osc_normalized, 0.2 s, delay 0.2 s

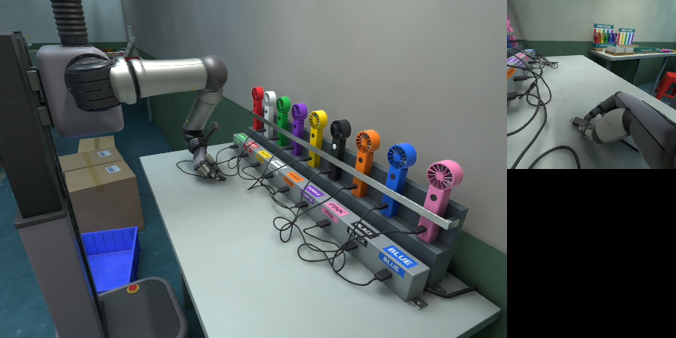R 371 -103 816, 49 -54 -68, -74 -67 0, 2, tips 13 30 104, 13 50 106, 6 37 55, -9 34 50. Base. Camera 30 -934 1269, 45 78 -43, 87 -49 1

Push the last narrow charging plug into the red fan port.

[0.142, 0.184, 0.133, 0.005, -0.014, 0.293, 1.00, 0.000, 0.000, 0.000, 0.000, 0.000, 0.000, 0.000, -0.006, 0.009, 0.000, -0.001, 0.008, 0.000, 0.000, 0.000]
